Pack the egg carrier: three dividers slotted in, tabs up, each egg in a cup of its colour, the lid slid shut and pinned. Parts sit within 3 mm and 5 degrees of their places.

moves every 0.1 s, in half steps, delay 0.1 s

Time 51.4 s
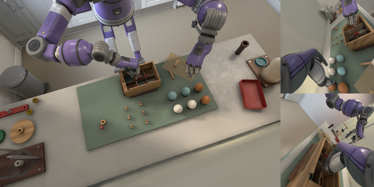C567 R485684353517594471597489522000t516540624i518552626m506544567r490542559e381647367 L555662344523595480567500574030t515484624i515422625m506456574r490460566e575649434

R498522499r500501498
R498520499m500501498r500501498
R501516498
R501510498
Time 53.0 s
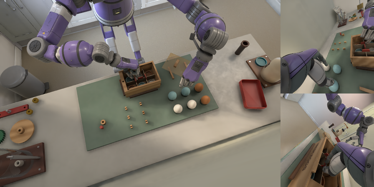C567 R485684353517594471597489522006t515532624i516561625m506544567r490542559e381648367 L544671336490599502552503585030t515484624i515422625m506456574r490460566e567652422

R469432471499506502500m500498504r500499505e483458501 L473526474518486529500
R446450447501512504500t500497500i499504500m500499504r500499504e467460510 L474528475517486526500
R430466431502516507500t500493500i499506500r500499503 L474534475515486526500
R423478425502516507500m500501502 L478542478513488523500
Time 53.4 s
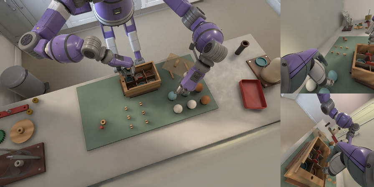C567 R477671345513594470598491516009t515530625i515565625m506542572r490541565e377640367 L537676331469594513542502591030t515484624i515422625m506456574r490460566e561654416

R420482422500516506500t500496500 L487542487510492514500
R420482422499516508500m500501501 L496534494504496506500
R422482422499518508500m500501501 L498520499
R430484429500516506500 L500508500
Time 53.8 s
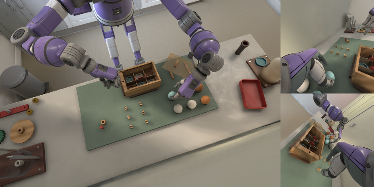C567 R459667328505595469600496504017t515525624i515569626m506543573r490540566e370637372 L535684328459590517538500593030t515484624i515422625m506456574r490460566e557657413

R448488447500512506500
R465492466501508504500e495488503
R482496484499504502500
R494500494
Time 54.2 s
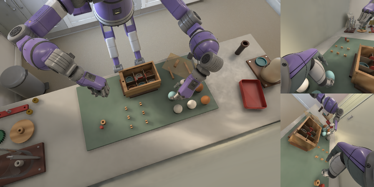C567 R449665318499595470600500496017t515524624i515569626m506543574r490540566e368635373 L535685328459590517538500593030t515484624i515422625m506456574r490460566e557658413

hold
hold
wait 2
L500508500
L502518501
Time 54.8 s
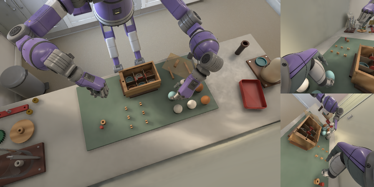C567 R449665317499595469600500496017t515524624i515569626m506543574r490540566e367634373 L535685328459590516538500593030t515484624i515422625m506456574r490460566e557657413

L502524501
L500526500
L500524500
L500520500
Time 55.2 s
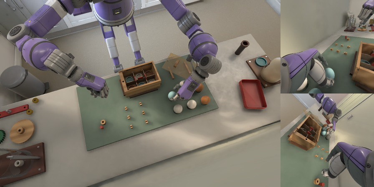C567 R449665317499595469600500496017t515524624i515569626m506543574r490540566e367634373 L535690329459590517538500593030t515484624i515422625m506456574r490460566e557659414

hold
hold
Lt500497500i500502500
Lt500495500i500505500
hold
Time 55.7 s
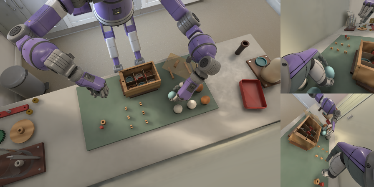C567 R449665317499595469600500496017t515524624i515569626m506543574r490540566e367634373 L535692329459590517538500593028t515483624i515423625m506456574r490460566e556660414

Lt500496500i500505500m500500501
Lt500496500i500505500
Lt500496500i499500500
Lt500496500i500499500
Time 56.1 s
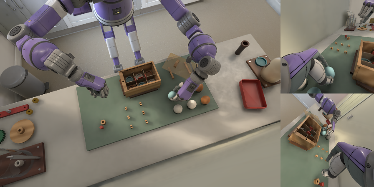C567 R449665317499595469600500496017t515524624i515569626m506543574r490540566e367634373 L535691328459590516538500593021t515478624i515428626m506456574r490460566e556660414

Lt500497499i501505499m500500499
Lt500494498i501511498m500500497r500500498
Lt500490498i501514497r500500497
Lm500500497r500500497
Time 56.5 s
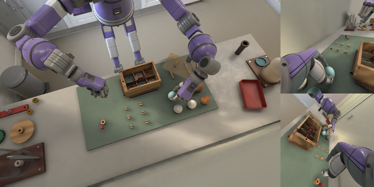C567 R449665317499595469600500496017t515524624i515569626m506543574r490540566e367634373 L535691328459590516538500593019t515477624i515429625m506456573r490460565e556660414

L500500500t500489498m500500497r500500497
L500496500m500500497r500500497
L500482500m500500497r500500497
L500464500t501488497i501513497m500500497r500499497
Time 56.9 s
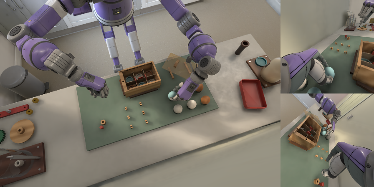C567 R449665317499595469600500496017t515524624i515569626m506543574r490540566e367634373 L535691329459590517538500593019t515477624i515430625m506456569r490460561e556660414

L500438500i502513497m500500497r500499497e512470495
L500418500m500500497
L490408505m500500497r500499498
L473416512500502500500
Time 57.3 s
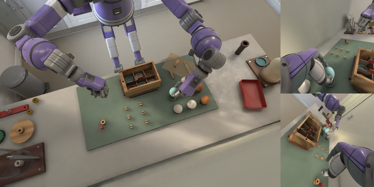C567 R449665317499595469600500496017t515524624i515569626m506543574r490540566e367634373 L535677329459590516538500593019t515476624i515430625m506456565r490459557e558655413

L444438524500504500500m500499498r500499499
L419466537500504500500
L406488543500504500500
L402494544499506502500
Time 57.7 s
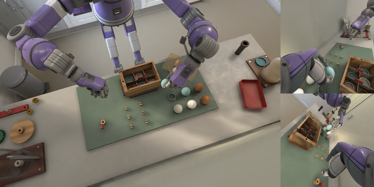C567 R449665317499595469600500496017t515524624i515569626m506543574r490540566e367634373 L521666335461590517540500592019t515476624i516430625m506455563r490458556e560653414

L400498541501506503500
L400498541502506501500e492516499
L400498543502506501500e489512494
L404498543500506500500
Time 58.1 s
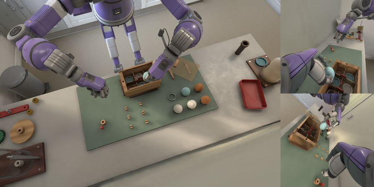C567 R449665317499595469600500496017t515524624i515569626m506543574r490540566e367634373 L500665344461590519543500590019t515476624i516430625m506455563r490458556e558658415

R500498500 L404502543499506502500
L412510539
L441534525502504501500
L473554512
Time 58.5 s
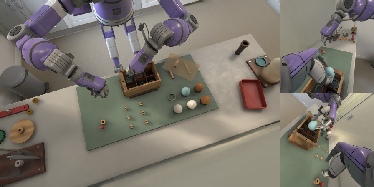C567 R449665317499595469600500496017t515524624i515569626m506543574r490540566e367634373 L480667353461590520546501589019t515476624i516430625m506455563r490458556e554662413

L490552505t502488497r500499499
L497540501
L500522500
hold
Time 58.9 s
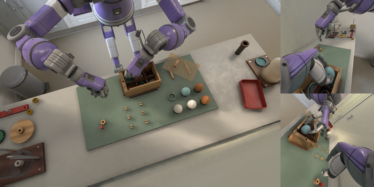C567 R449665317499595469600500496017t515524624i515569626m506543574r490540566e368634373 L478677354462590521547500588019t516476624i516430625m506455563r490457555e552667415

hold
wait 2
L501514498
L501530498503500499500
L498542499504500499500
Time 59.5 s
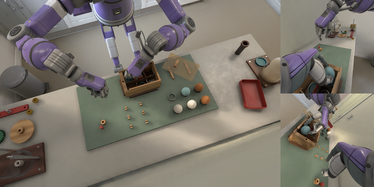C567 R449665317499595469600500496017t515524624i515569626m506543574r490540566e367634373 L478678354462590521547500588019t516476624i516430625m506455563r490457555e552668416

L496542501
L495536503
L497526501
L499516502
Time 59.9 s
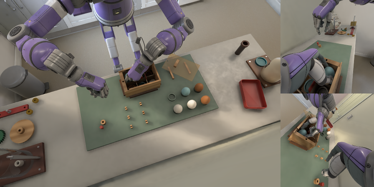C567 R449665317499595469600500496017t515524624i515569626m506543574r490540566e367634373 L478687354462590523547498588019t516476624i516430625m506455563r490457555e551672418

hold
L500500500
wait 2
Lt501491498i501510498
Lt500497500i500503500
Lt500501500i500499500
Lt500501500i500499500
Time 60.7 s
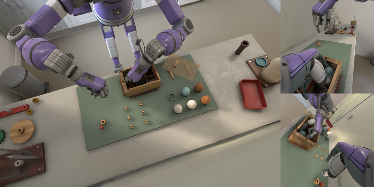C567 R449665317499595469600500496017t515524624i515569626m506543574r490540566e367634373 L477689354462590523547498588020t516477624i515429625m506455563r490457555e551673419

Lt500502500i500498500
hold
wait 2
L500498500
L503488499
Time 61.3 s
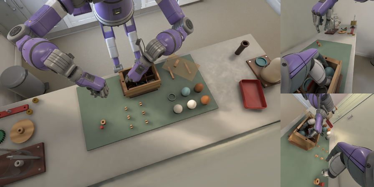C567 R449665317499595469600500496017t515524624i515569626m506543574r490540566e367634373 L477689354462590523547498588023t516479624i515428625m506455563r490457555e551673419

L506472496i500498500
L510448495i500499500m500501502r500501502
L519432494499502497500t500501500m500501506r500502506
L545436491492506491500r500503507
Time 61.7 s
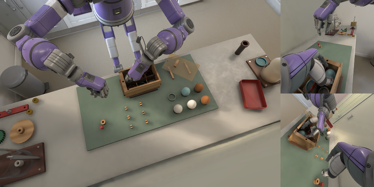C567 R449665317499595469600500496017t515524624i515569626m506543574r490540566e367634373 L479683353462590523547498588024t516479624i515426625m506455563r490457556e552670417

L573454490483512486500t500503500i500498500m500500506r500502506
L592478490479518481500t500504500i500496500m500500506r500501505
L600494490478520478500
L602502491478520478500m500500503
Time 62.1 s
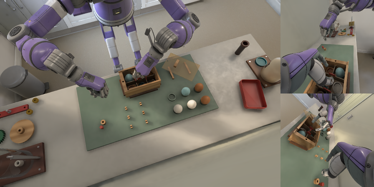C567 R449665317499595469600500496017t515524624i515569626m506543574r490540566e367634373 L493673351472595515554502584027t515482624i515424625m506456571r490460564e558663417

L604504490476518477500
L602504489476518476500
L600504490476520476500e533480536
L602504489476520477500
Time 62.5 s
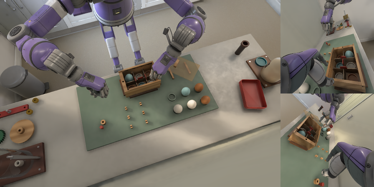C567 R449665317499595469600500496017t515524624i515569626m506543574r490540566e367634373 L516674348490599501566506575029t515484624i515422625m506456574r490460566e566659424

L604508490476520477500
L607512488478520476500
L605512488478518476500
L607512488476518477500
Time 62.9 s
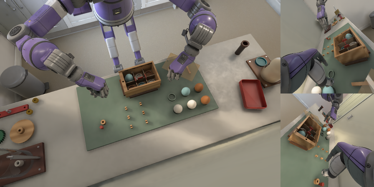C567 R449665317499595469600500496017t515524624i515569626m506543574r490540566e367634373 L539675345506599484578506563029t515484624i515422625m506456574r490460566e571656432

L605514488476518477500
L600522488478518478500
L587530490481516481500
L557534493487510487500
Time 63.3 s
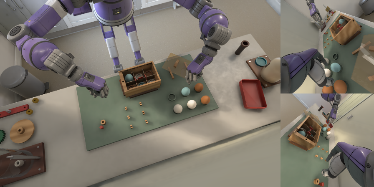C567 R449665317499595469600500496017t515524624i515569626m506543574r490540566e367634373 L562678342517592466586503551029t515484624i515422625m506456574r490460566e574656437

L524534497494504492500
L504520499
hold
L500502500500500500500
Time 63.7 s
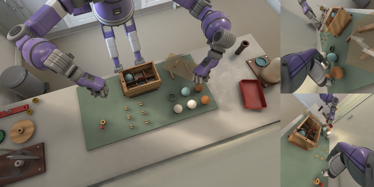C567 R449665317499595469600500496017t515524624i515569626m506543574r490540566e367634373 L569685341521589460588500547030t515484624i515422625m506456574r490460566e574658439

hold
hold
hold
L500508500
L502516501
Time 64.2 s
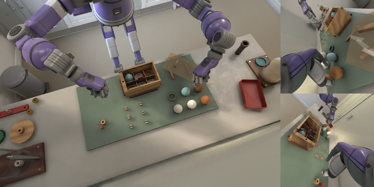C567 R449665317499595469600500496017t515524624i515569626m506543574r490540566e367634373 L569685341521589460588500547030t515484624i515422625m506456574r490460566e574658439

L502522501
L500526500
L500524500
L500518500
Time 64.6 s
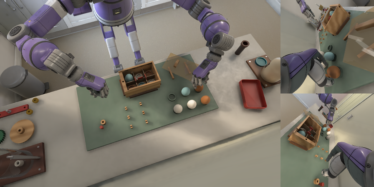C567 R449665317499595469600500496017t515524624i515569626m506543574r490540566e367634373 L570689341521589460588500547030t515484624i515422625m506456574r490460566e573660440

L500510500
hold
hold
Lt500497500i500503500
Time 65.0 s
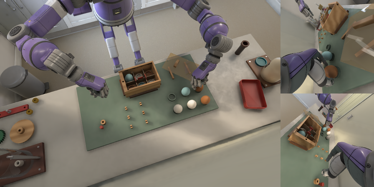C567 R449665317499595469600500496017t515524624i515569626m506543574r490540566e367634373 L570692341521589460588500547030t515484624i515422625m506456574r490460566e573661440

Lt500495500i500505500
Li500505500
Lt500496500i500505500
Lt500496500i499500500
hold
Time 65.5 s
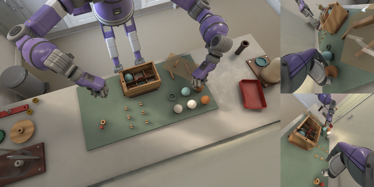C567 R449665317499595469600500496017t515524624i515569626m506543574r490540566e367634373 L570692341521589460588500547023t516479624i515427626m506456574r490460566e573661440

Lt500498499i501504499
Lt500494499i501510499m500500498r500499499
Lt501489498i502514498m500500497r500500497
Lt500488498m500500497r500500497
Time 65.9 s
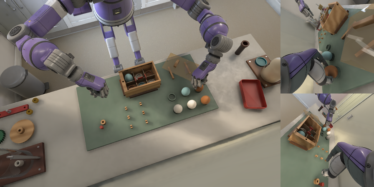C567 R449665317499595469600500496017t515524624i515569626m506543574r490540566e367634373 L570692341521589460588500547021t515478624i515428625m506456574r490460565e573661440

Lt500487497i501514497m500500497r500500497
L500498500t501487497m500500497r500500497
L500494500m500500497
L500480500m500500497r500499497
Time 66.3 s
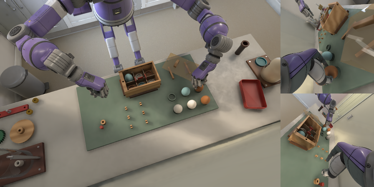C567 R449665317499595469600500496017t515524624i515569626m506543574r490540566e367634373 L570692341521589460588500547019t515476624i515429626m506456569r490460561e573661440

L500464500
L500438500m500500497r500499497e511470493
L498416499
L485408501500506500500
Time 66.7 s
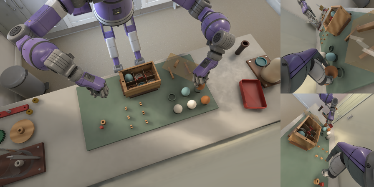C567 R449665317499595469600500496017t515524624i515569626m506543574r490540566e367634373 L570684341521589460588500547019t516476624i514429625m506456566r490459558e574657439

L466414502500512500500m500499498r500499499
L436442502500520500500
L409470502500528500500
L394490502502532501500
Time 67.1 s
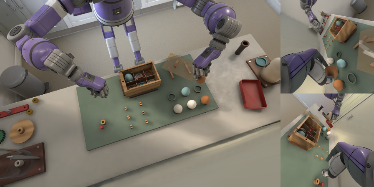C567 R449665317499595469600500496017t515524624i515569626m506543574r490540566e367634373 L562667341518589458592500539020t516476624i514429625m506455563r490458556e574651435

L394496502500534500500
L394500503499534502500
L392500503499534502500
L394498502500534500500e473502460
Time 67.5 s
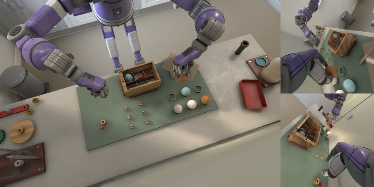C567 R449665317499595469600500496017t515524624i515569626m506543574r490540566e367634373 L539665342507589455599500516020t516476624i514429625m506455563r490457556e570654428

L392498501500534500500
L392498503502534501500
L392498503502534501500
L392498503500534500500
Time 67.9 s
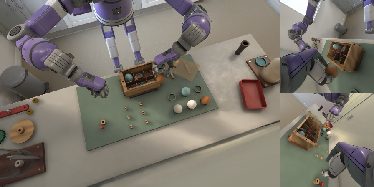C567 R449665317499595469600500496017t515524624i515569626m506543574r490540566e367634373 L515665342496589455600500490020t516476624i514429625m506455563r490457556e563654419

L394500502499534502500
L392502501499534502500
L403510500500530500500
L433532499500522500500
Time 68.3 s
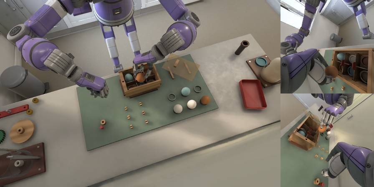C567 R449665317499595469600500496017t515524624i515569626m506543574r490540566e367634373 L491665343484589457594500466020t516476624i514429625m506455563r490457556e552655408

L467552498
L490552499499502502500
L498540499e503516509
L500524500
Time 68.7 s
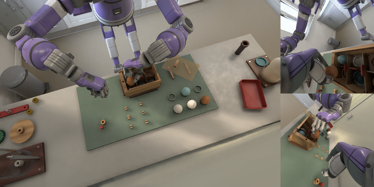C567 R449665317499595469600500496017t515524624i515569626m506543574r490540566e367634373 L482674342480589459590500456020t516476624i514429625m506455563r490457556e546659405

hold
hold
hold
hold
L502516501496500499500
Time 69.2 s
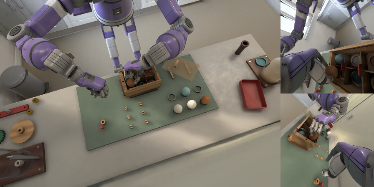C567 R449665317499595469600500496017t515524624i515569626m506543574r490540566e367634373 L482677342480589459590500456020t516476624i514429625m506455563r490457556e547660406

L502532501494500498500
L502542501
L499542497
L499538496
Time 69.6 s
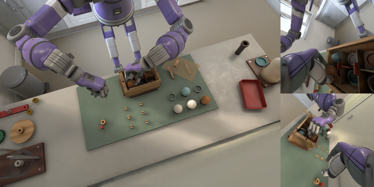C567 R449665317499595469600500496017t515524624i515569626m506543574r490540566e367634373 L482683342480588457590498456020t516476624i514429625m506455563r490457556e547663408

L499526497
L498514499
hold
L500500500
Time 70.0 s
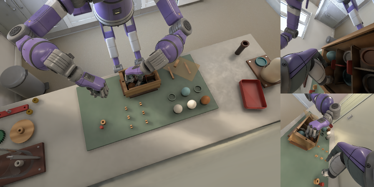C567 R449665317499595469600500496017t515524624i515569626m506543574r490540566e367634373 L482689342480588457590499456020t516476624i514429625m506455563r490457556e546666409

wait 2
Lt500494499i501507499
Lt500499500i500501500
Lt500501500i500499500
Lt500501500i500498500
Lt500502500i500498500
Li500498500
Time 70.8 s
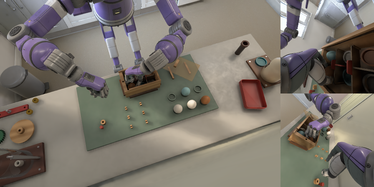C567 R449665317499595469600500496017t515524624i515569626m506543574r490540566e367634373 L482689342480588457590499456022t515478624i514427626m506455563r490457556e546666409

Lt500502500m500501505r500501504
Lm500500506r500501505
Li501500500m500500506r500501505
Lm500500506r500501505
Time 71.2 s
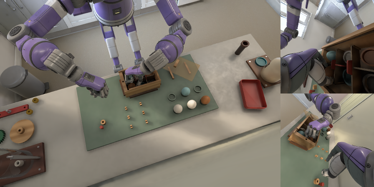C567 R449665317499595469600500496017t515524624i515569626m506543574r490540566e367634373 L482689342480588457590498456025t515480624i514425626m506456568r490459560e546666409

L501494503r500501504
L503482505
L504460508m500500501
L507434511m500500501r500500501
